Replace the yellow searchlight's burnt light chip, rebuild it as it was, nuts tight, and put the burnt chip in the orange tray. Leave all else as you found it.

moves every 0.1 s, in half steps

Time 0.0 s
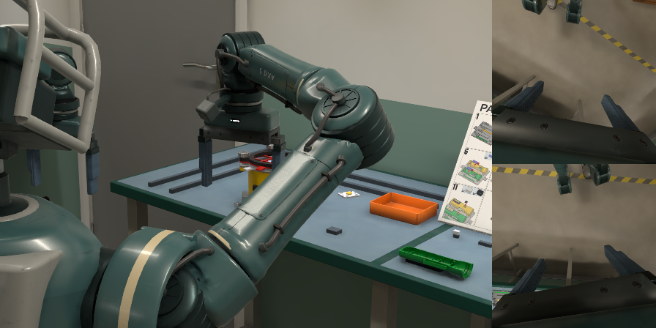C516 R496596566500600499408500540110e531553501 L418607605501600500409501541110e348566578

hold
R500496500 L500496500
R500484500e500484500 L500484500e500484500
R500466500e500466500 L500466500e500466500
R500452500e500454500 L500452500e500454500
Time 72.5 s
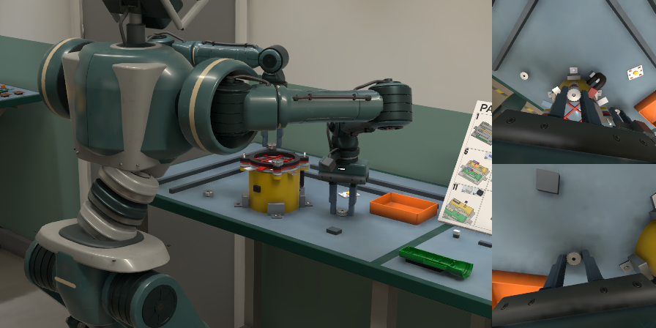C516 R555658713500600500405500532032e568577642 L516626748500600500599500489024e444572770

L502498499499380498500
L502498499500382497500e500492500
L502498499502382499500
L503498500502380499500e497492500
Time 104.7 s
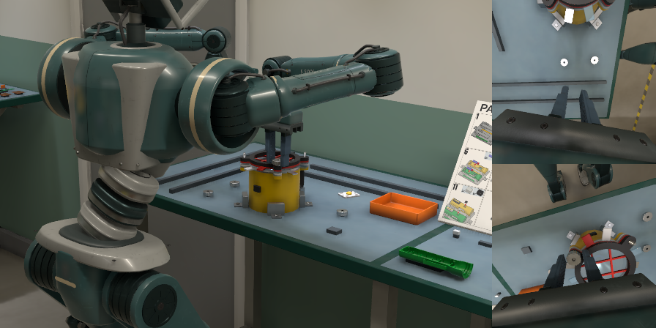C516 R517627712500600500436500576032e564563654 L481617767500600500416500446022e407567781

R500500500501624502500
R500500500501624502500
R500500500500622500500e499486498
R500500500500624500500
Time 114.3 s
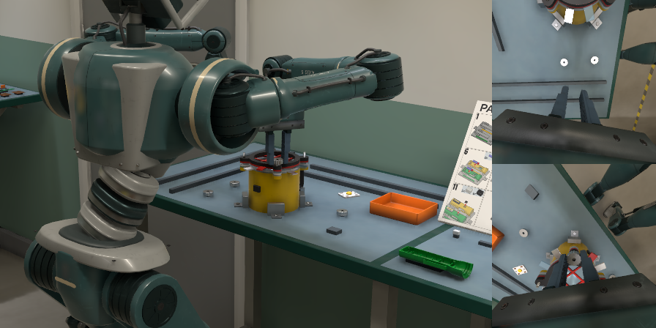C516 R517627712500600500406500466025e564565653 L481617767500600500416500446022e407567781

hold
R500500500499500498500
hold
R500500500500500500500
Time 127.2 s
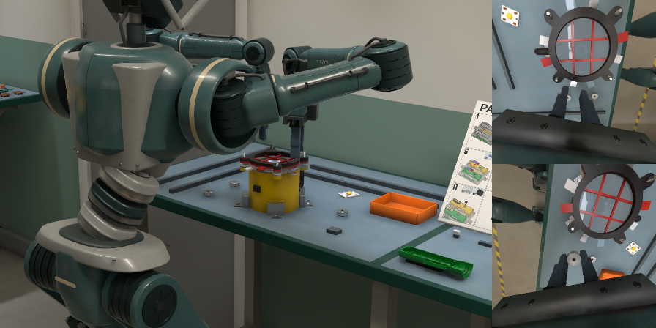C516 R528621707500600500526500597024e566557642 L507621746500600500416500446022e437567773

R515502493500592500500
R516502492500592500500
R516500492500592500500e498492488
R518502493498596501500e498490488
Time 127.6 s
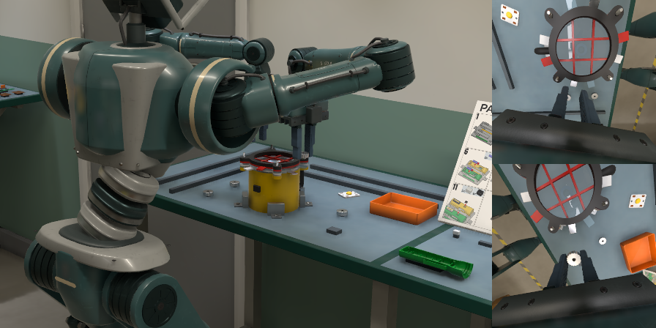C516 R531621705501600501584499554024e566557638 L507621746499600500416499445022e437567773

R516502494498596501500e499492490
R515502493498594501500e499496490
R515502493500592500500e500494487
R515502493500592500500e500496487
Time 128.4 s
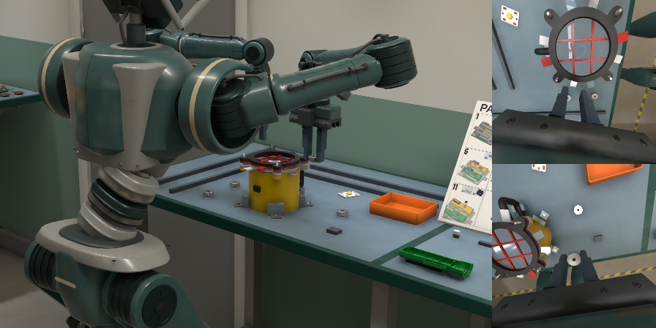C516 R537622703500600499576500435024e566555634 L507621746500600500416500446022e437567773

R512506495500594500500e499496490
R510506494500592500500e499496490
R509506495500592500500e499496493
R509506495500592500500e499496493
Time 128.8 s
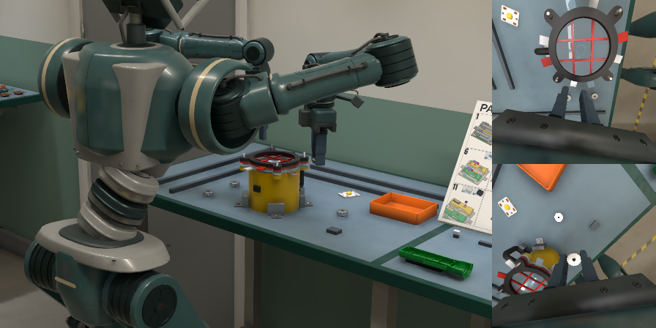C516 R540623702500600500510500401024e566554632 L507621746500600500416500446022e437567773

R510508497500592500500e501498492
R510512497501586502500e499498496
R515532493500560500500
R519556489500530500500
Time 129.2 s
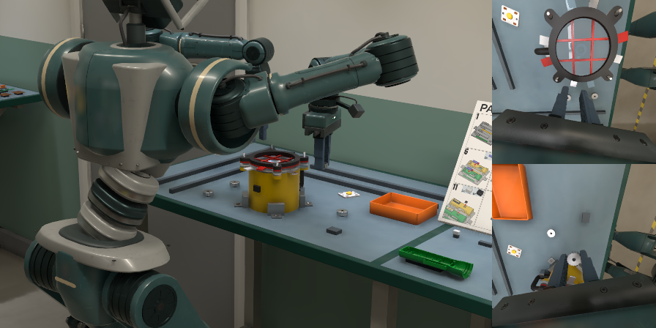C516 R542625701500600500457500410024e566554631 L507621746500600500416500446022e437567773

R516588492
R509608498500502500500
R502606499
R500588500
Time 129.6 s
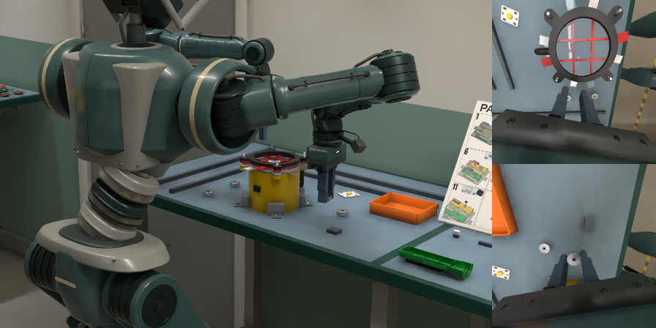C516 R544647699500600499451499413024e568563634 L507621746500600500416500446022e437567773

R500562500
R500540500
R500524500e503520500
R500518500e503520495
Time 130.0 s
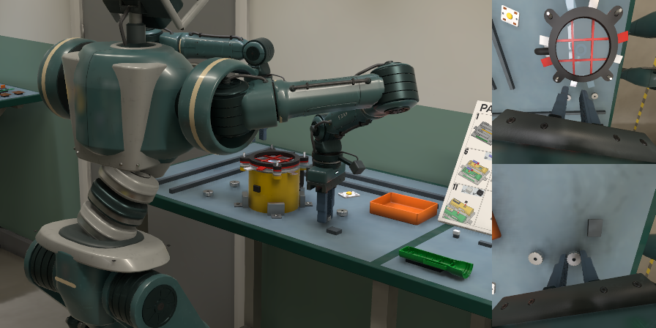C516 R544657700500600500451500413024e568568636 L507621746500600500416500446022e437567773

hold
R500504500
hold
hold
R500500500
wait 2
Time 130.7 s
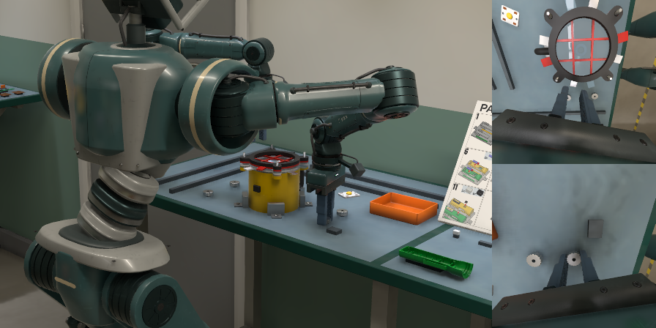C516 R544658699500600500451500413024e568570636 L507621746500600500416500446022e437567773

hold
R500500500500500500510 L501520502
R500500500500500500508 L501538502
L500546500
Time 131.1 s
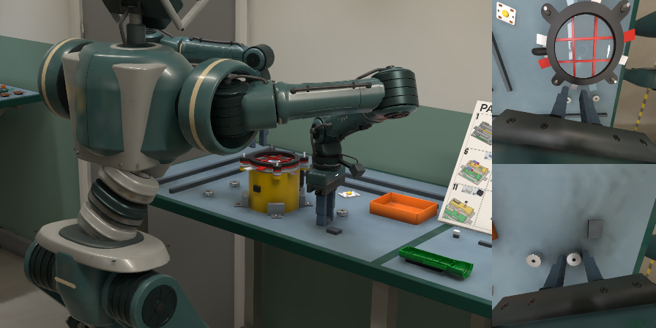C516 R544658699500600500451500413032e568570636 L507626746500600500416500446022e437569773

L499542498
L500538500
L500536500
L500522500
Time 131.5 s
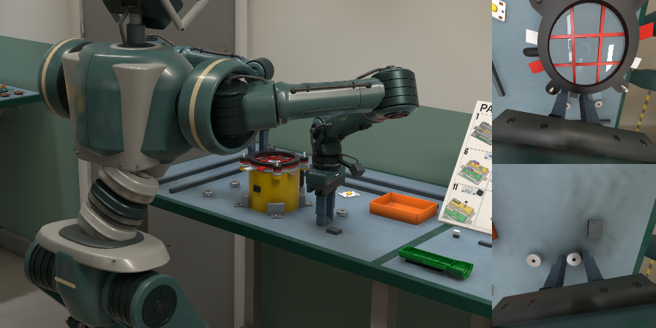C516 R544658699500600500451500413032e568570636 L507634746500600500416500446022e437573773

hold
hold
hold
L500500500500498500478
hold
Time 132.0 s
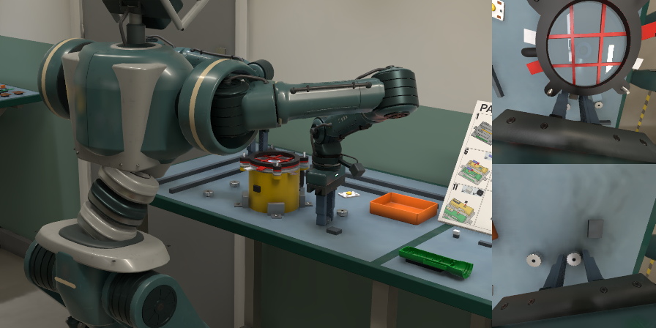C516 R544658699500600500451500413032e568570636 L507634746500600500416500445016e437574774

hold
hold
L500496500
L500490500
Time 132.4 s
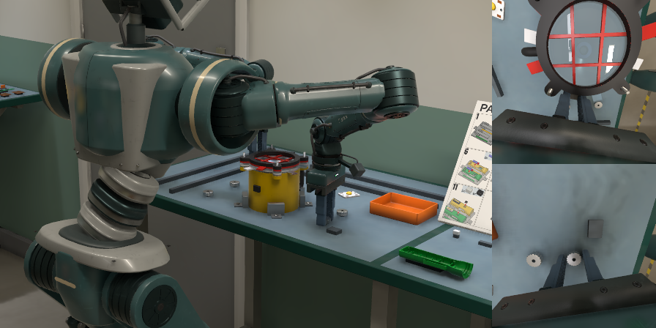C516 R544658699500600500451500413032e568570636 L507634746500600500417500445014e437574774

L500482500
L502474499
L502468499
L500466500
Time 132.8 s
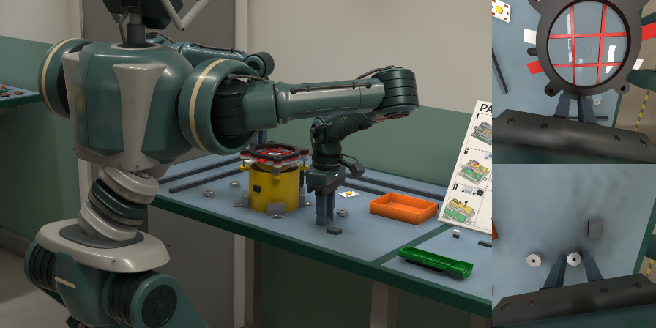C516 R544658699500600500451500413032e568570636 L507628746500600500417500445014e437572773

L501466502
L500466500499500498500e499476498
L500474500e499478498
L500486500e496492501
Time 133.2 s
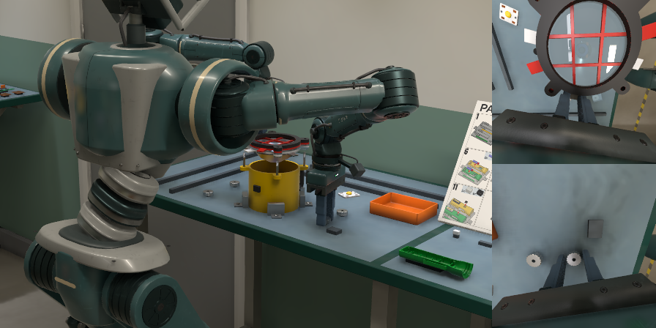C516 R544658699500600500451500413032e568570636 L507623746500600500416500445014e437568773

hold
hold
L500480500
R500496500 L498460501
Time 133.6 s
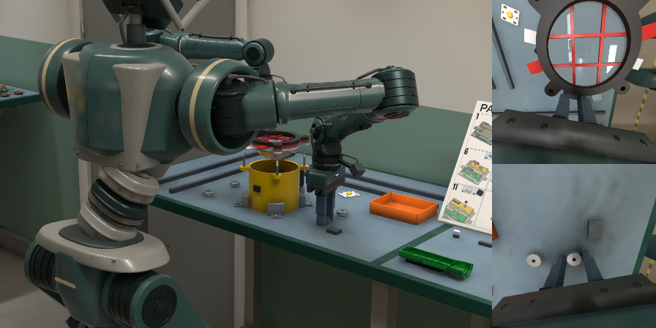C516 R544658699500600500451500413032e568570636 L507621746500600500417500445014e437567773

R500478500 L496446508
R500456500500498500512 L489446517
R500438500500480500500 L472462542
R500428500500458500500 L456484566
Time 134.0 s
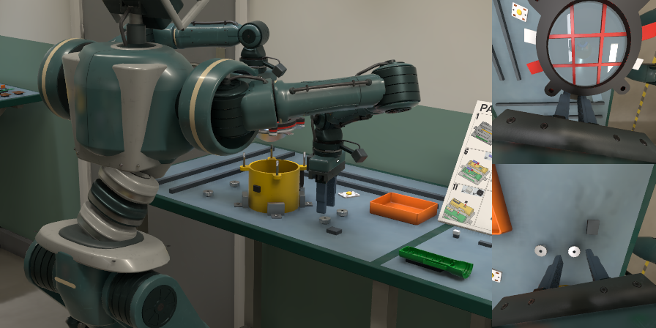C516 R544648699500600500459500409044e568566633 L503611752500600500416500445014e433563774

R498426501500436500500 L447498581
R498430501500422500500e496470485 L443500584e431502521
R497434503500414500500e495472491 L443500584e430500517
R494438505500412500500e495476497 L443498584
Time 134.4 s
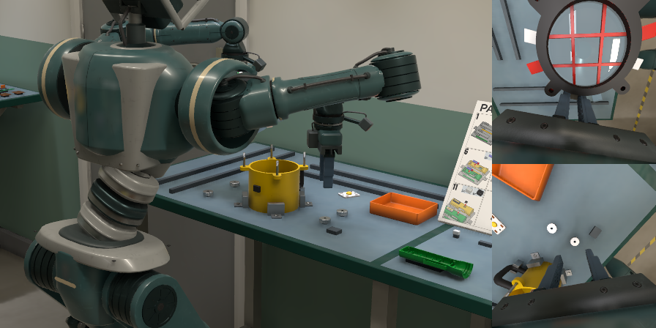C516 R544633700500600500515500401044e567560630 L491611770500600500416500445014e418564779

R489446512499410498500 L444498586
R484454518499412498500 L446498585
R478466526500414500500 L451500578
R470476533500412500500 L456500568
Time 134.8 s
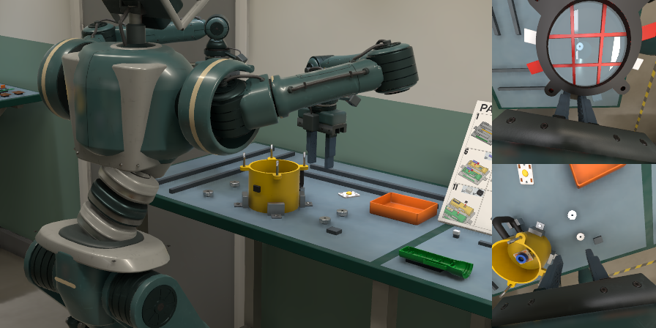C516 R540624704500600500571500429044e567557633 L480611787500600500416500445014e406566780

R462486542500412500500e492488553 L464498554
R457492549500412500500 L474498537
R456496550500412500500 L487498519
R455498549500412500500 L497500505
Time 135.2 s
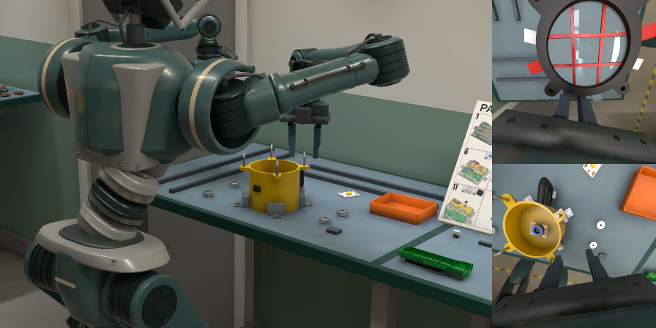C516 R531623714500600500599500486044e565556645 L475611794500600500416500445014e402567781

R453498550500412500500
R454498551500412500500
R454498551500412500500e476500565
R454498551502414499500
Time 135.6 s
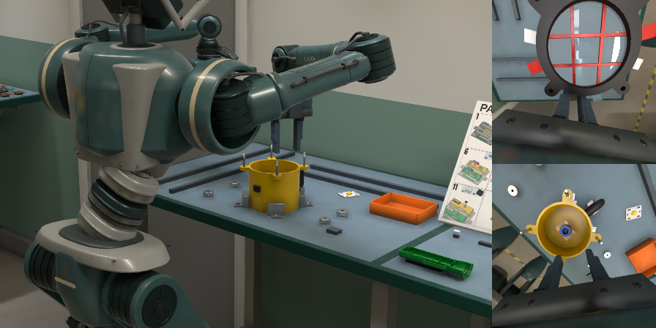C516 R521622725500600499588500548044e561557659 L475611794500600500416500445014e402567781

R461498543503428500500
R470498533501446502500
R486500517500470500500
hold
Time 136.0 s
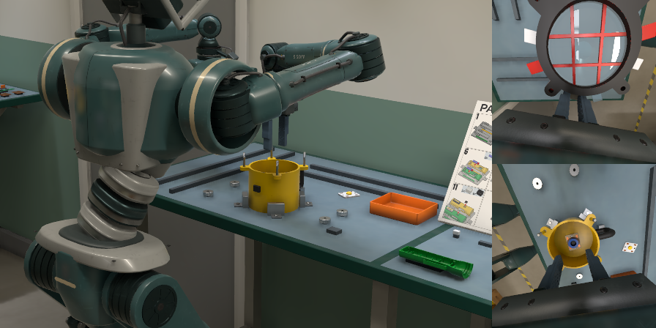C516 R516622731500600500568500574044e557558667 L475611794500600500416500445014e402567781

hold
hold
L500498500
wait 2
R499520498500498500500
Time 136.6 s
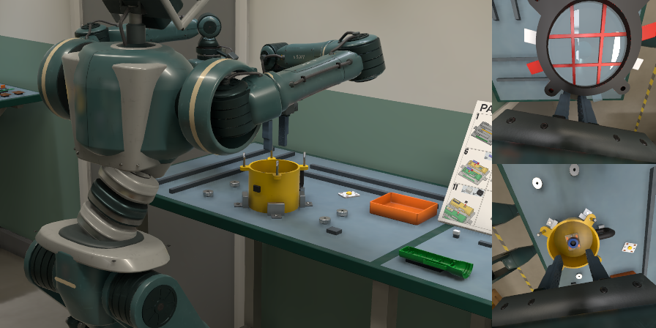C516 R516622730500600500567500574044e557558667 L475611794500600500416500445014e402567781

R497544500
R497564500
R497570500500498500500
R497564500
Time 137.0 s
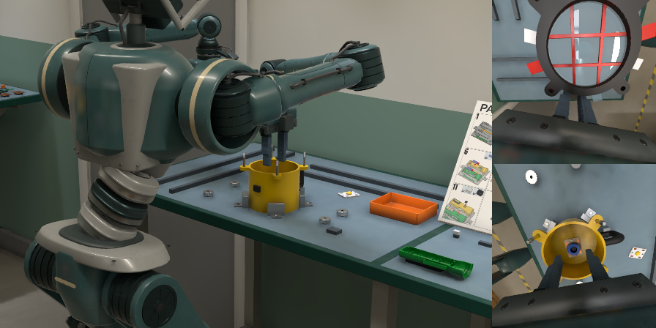C516 R515634730500600500566500575044e557564669 L475611794500600500416500445014e402567781

R500550500
R500536500
R500528500
R500516500
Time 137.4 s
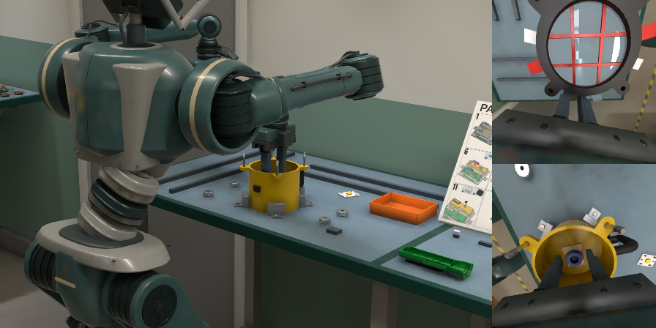C516 R515642731500600500566500575044e557568670 L475611794500600500416500445014e402567781

hold
hold
hold
R500498500500500500488
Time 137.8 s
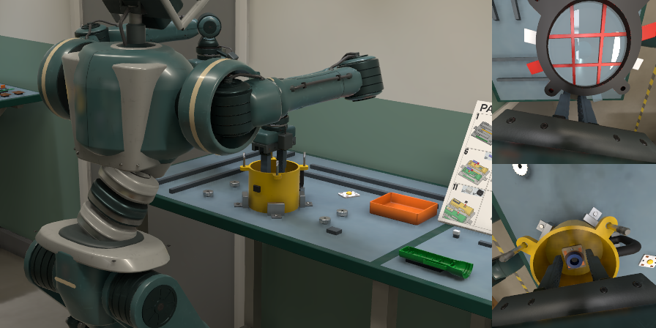C516 R515643730500600500566500575044e557569670 L475611794500600500416500445014e402567781

hold
hold
hold
R500494500
R500482500
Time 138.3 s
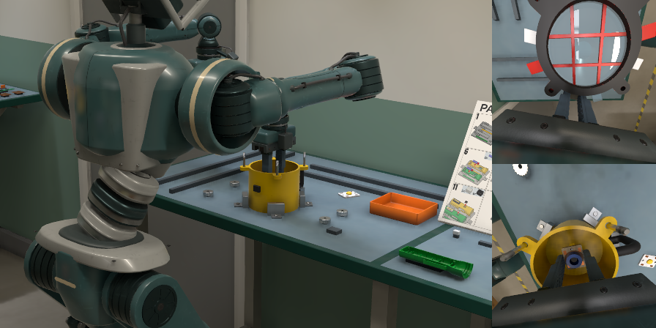C516 R515643730500600500566500575035e557568670 L475611794500600500416500445014e402567781

R500464500e500476494
R502446499e499466493
R504424499500502500500
R510408497500506500500
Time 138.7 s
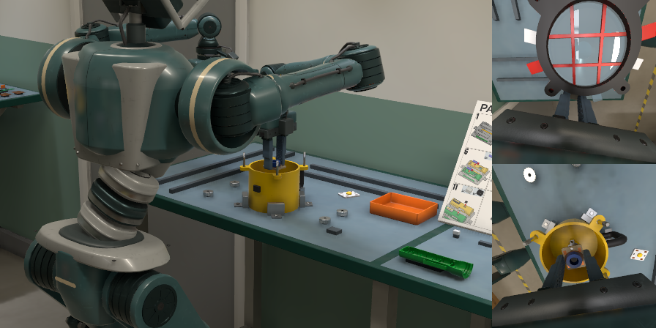C516 R516632730500600500566500575035e557562669 L475611794500600500416500445014e402566781

R536418490500526500500
R578456481500558500500
R612488474498580501500
R625500471498588501500
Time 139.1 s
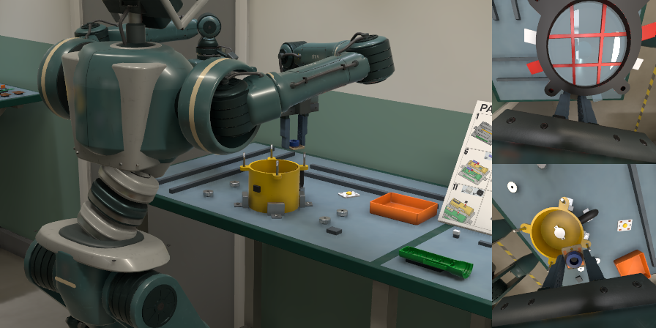C516 R530621727500600500588500547035e561558659 L475611794500600500416500445014e402566781

R625502471500590500500e521500438
R623500473502588499500e515496446
R623500473502586499500
R623500473500582500500
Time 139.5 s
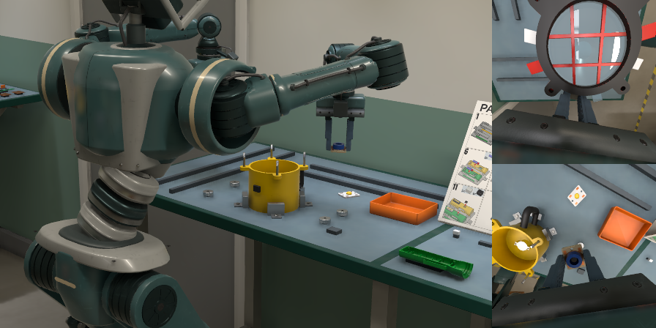C516 R556621722500600500599501484035e565558646 L475611794500600500416500445014e402567781

R625502471499564498500
R625502471499532498500
R614522475
R594556479
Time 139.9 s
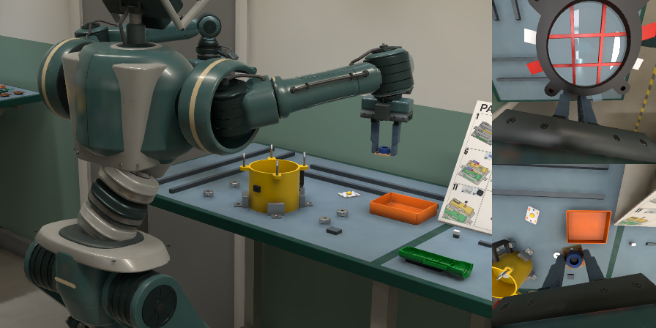C516 R579621717499600500590500456035e567562642 L475611794500600500416500445014e402567781

R564590486
R529606494
R507598499
R500576500
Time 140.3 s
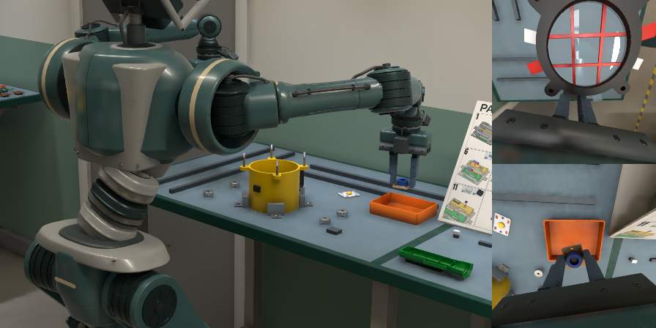C516 R590642714500600500590500456035e567571644 L475611794500600500416500445014e402567781

R498546501
R498520501
hold
hold
hold
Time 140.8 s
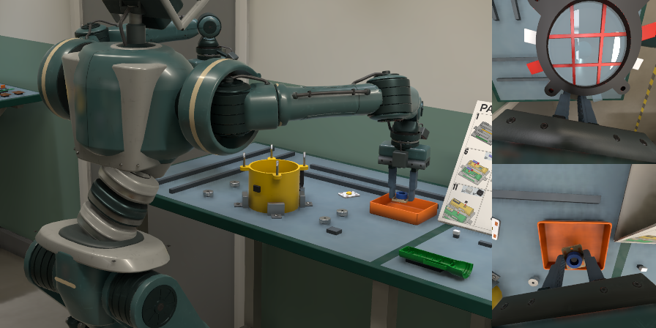C516 R590648714500600500590500456035e567574645 L475611794500600500416500445014e402567781

R501504502
R503508503e498496507
R503510503
R503508503
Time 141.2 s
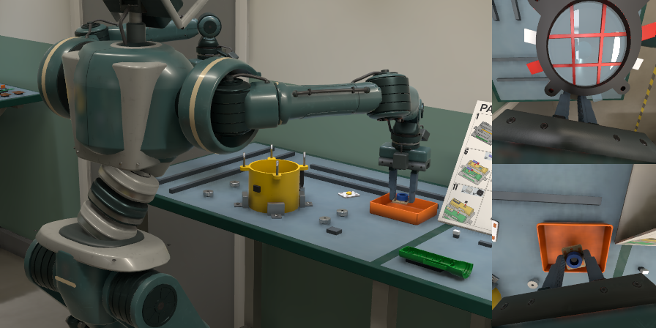C516 R591650715500600500590500456035e567573646 L475611794500600500416500445014e402566781

R501510502
R503510503
R504510505
R504508505
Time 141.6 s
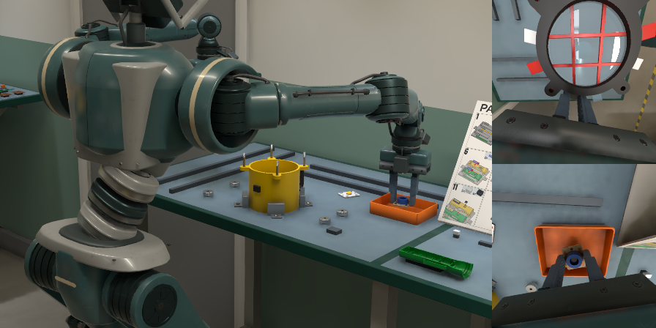C516 R591652716500600500590500456035e567575647 L475611794500600500416500445014e402566781

R503508503
R503510500
R501510502
R501510502
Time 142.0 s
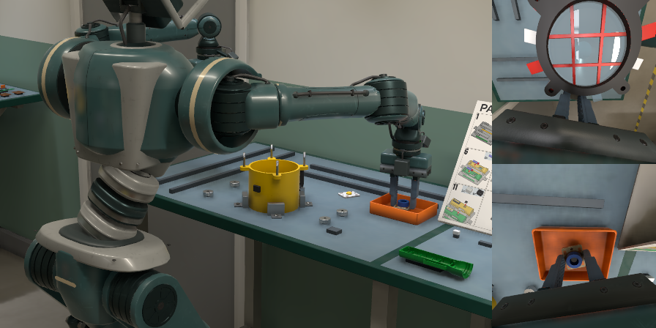C516 R592654716500600500590500456035e567576648 L475611794500600500416500445014e402566781

R501510502
R501510502
R500510500
R500510500
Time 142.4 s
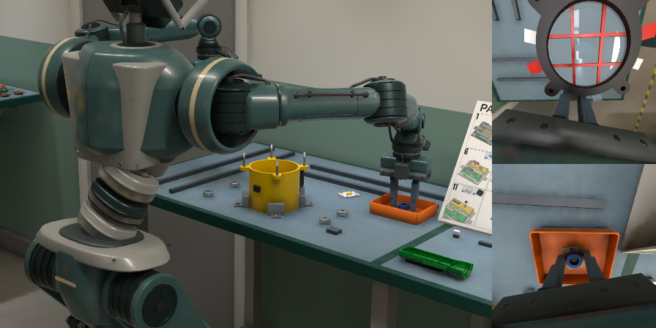C516 R592656716500600500590500456035e567577649 L475611794500600500416500445014e402566781

R500512500
R500512500
R500510500
R500500500
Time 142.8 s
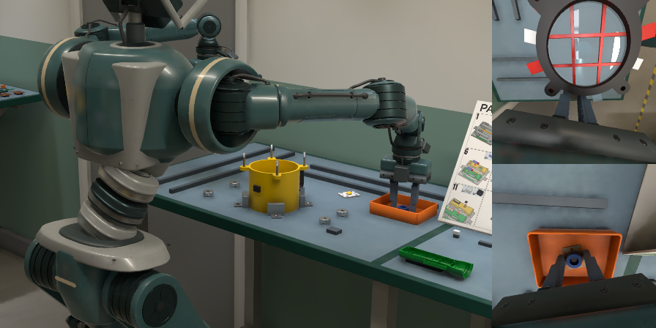C516 R592658716500600500590500456035e566578649 L475611794500600500416500445014e402566781

hold
hold
hold
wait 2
R500500497500500500510
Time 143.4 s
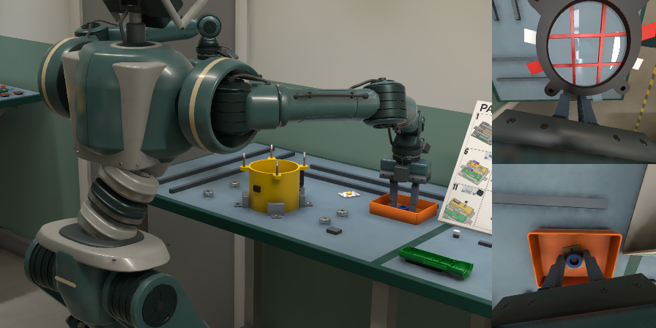C516 R592658716500600500590500456035e566578649 L475611794500600500416500445014e402566781

R500500497500500500506
R500500500
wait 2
R500496500
R500490500
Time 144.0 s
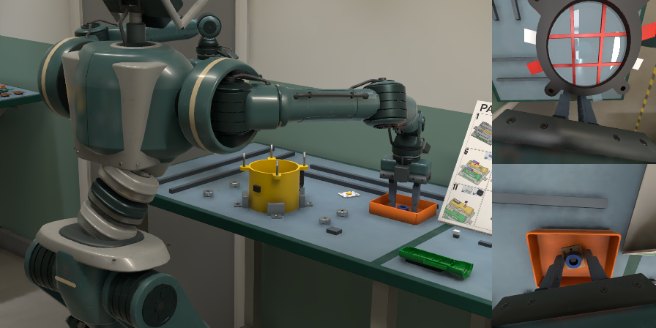C516 R592658716500600500590500456041e566578649 L475611794500600500416500445014e402566781

R500490500
R500496500500500500482
R500500500
hold
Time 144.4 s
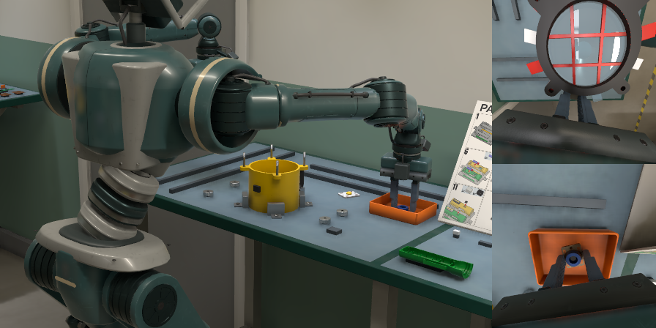C516 R592656716500600500590500456030e567577649 L475611794500600500416500445014e402566781

hold
hold
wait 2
R500492500
R500480500
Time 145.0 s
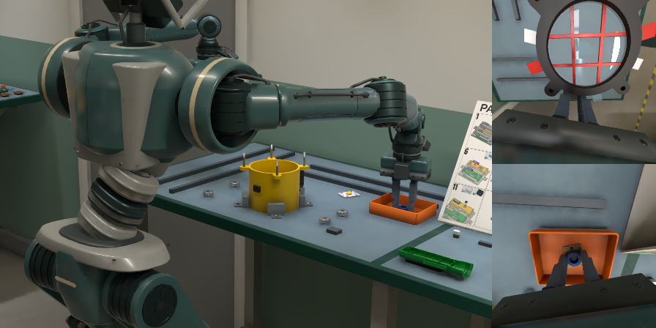C516 R592656716500600500590500456026e567577649 L475611794500600500416500445014e402566781

R500462500
R498448501
R487438516500508500500
R471432534500518500500
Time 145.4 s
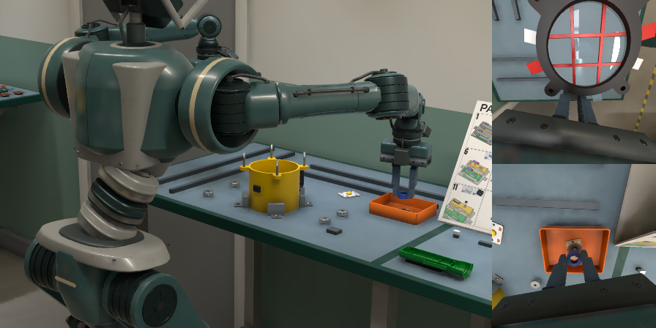C516 R592648716500600500590500456026e567572648 L475611794500600500416500445014e402566781

R451452560500528500500
R435480581500538500500
R428498592497544500500
R426502593500544500500
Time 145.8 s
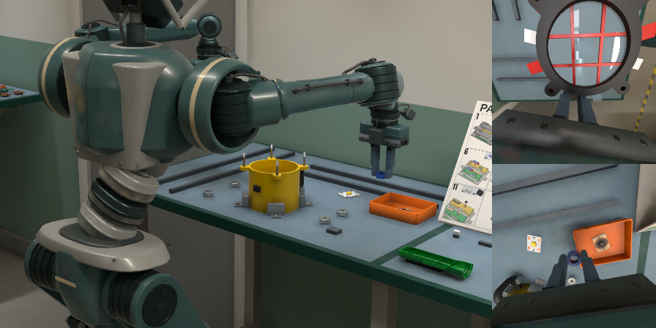C516 R579640732500600499575499433026e563570660 L475611794500600500416500445014e402566781

R430506588502546499500
R436512577502546499500
R452520558500538500500
R473526536501524502500
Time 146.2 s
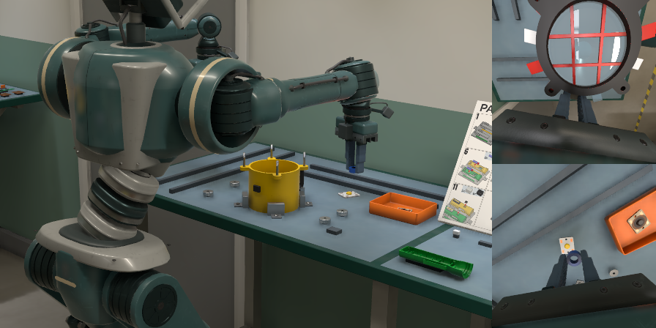C516 R565642748500600499551499414026e554572675 L475611794500600500416500445014e402566781

R489522515501512502500
hold
hold
hold
hold
